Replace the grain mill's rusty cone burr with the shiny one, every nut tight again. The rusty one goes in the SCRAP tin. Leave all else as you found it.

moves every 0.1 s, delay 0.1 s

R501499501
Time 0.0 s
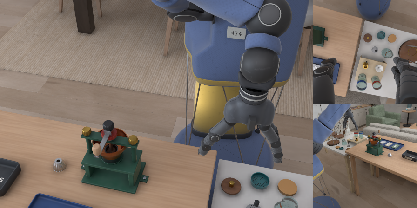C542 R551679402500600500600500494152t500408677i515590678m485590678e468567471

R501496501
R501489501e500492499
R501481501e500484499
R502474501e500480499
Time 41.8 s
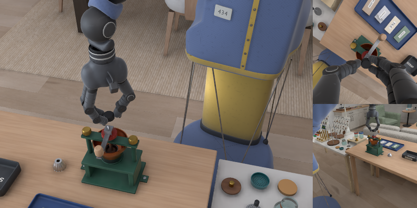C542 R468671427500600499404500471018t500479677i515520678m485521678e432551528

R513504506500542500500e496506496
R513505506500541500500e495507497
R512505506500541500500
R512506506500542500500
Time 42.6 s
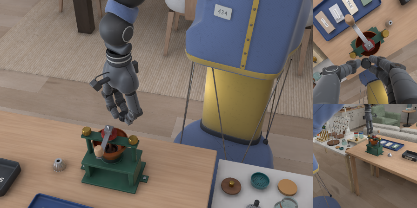C542 R477676432500600500445500583018t500479677i515520678m485521678e426559525

R513506507500545500500e493513495
R513506506500545500500e494513494
R513506507501545500500e494513493
R513505507501545500500e494513494
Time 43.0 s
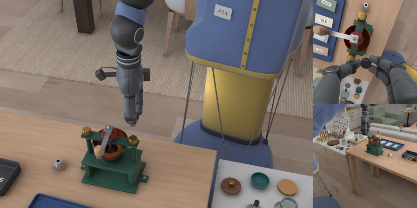C542 R483680435500600500517500598018t500479677i515520678m485521678e423565522

R513505506500544500500e495512494
R513506506500544500500e495512494
R513505506500543500500e496512493
R513506506501543500500e496512493
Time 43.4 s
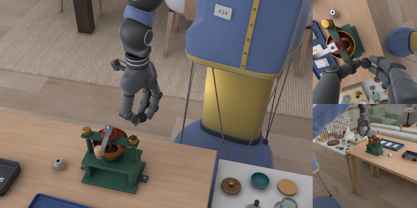C542 R488682438500600500574500567018t500479677i515520678m485521678e422569519

R513506507501544500500e497511493
R513505506500545500500e497511494
R513506506500544500500e496512494
R511508506500545500500e497513493
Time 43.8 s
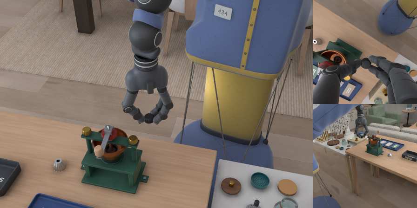C542 R493685440500600500599500515018t500479677i515520678m485521678e421572517

R509508505500542500500e497510495
R508508504501531500500e502501496
R507510503500518500500e505495497
R506520503500508500500e502503494
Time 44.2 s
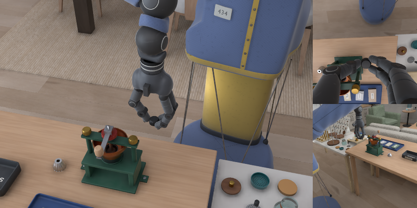C542 R497690442500600500592500461018t500479677i515520678m485521678e422573514

R504531503e497516490
R502538501e495523487
R501538500499500500500e495524487
R501538501e495525487
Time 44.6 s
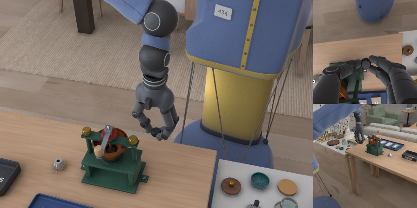C542 R497704442500600501591500459018t500479677i515520678m485521678e422578510

R501538501e494529487
R501537501e492535488
R501532501
R501523501
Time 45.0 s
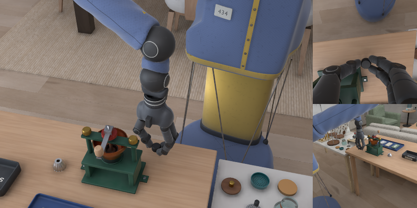C542 R497720442500600500591500459018t500479677i515520678m485521678e420590504

R502513500
R502509500
R501507501
hold
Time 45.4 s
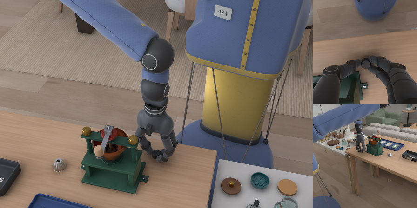C542 R497727442500600500591500459018t500479677i515520678m485521678e419597501

R501500500
hold
hold
hold
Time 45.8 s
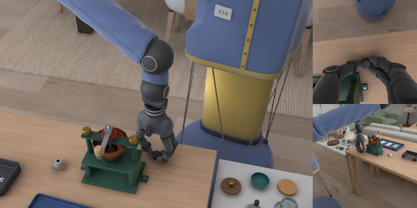C542 R497728442500600500591500459018t500479677i515520678m485521678e419597501

hold
R501500501
R501501501
R501499500
hold
R501499501
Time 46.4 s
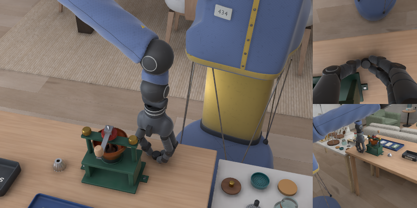C542 R497728442500600500591500459018t500479676i515520678m485521678e419597501

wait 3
Rt500509497i500493498m500492498
Rt500504499i500497499m500497499
Rt500499500i500501500m500501500
Rt500498500i500502500m500502500
Rt500497500i500503500m500503500
Rt500496500i500504500m500504500
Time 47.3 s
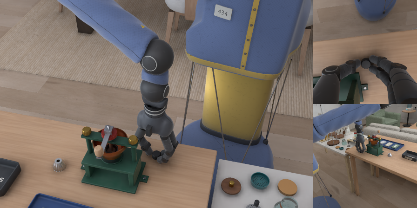C542 R497728442500600500591500459022t500477677i515522678m485523678e419597501

hold
Rm500501500
R501496500m500499500
R500491500
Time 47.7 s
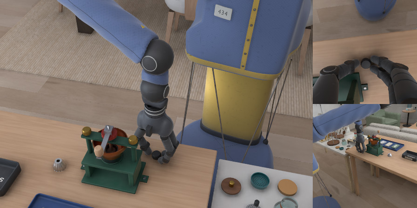C542 R497727442500600500591500459029t500474677i515525678m485526678e419597502

R501487501t500499500
R501487501
R501491501m500501500
R501495500
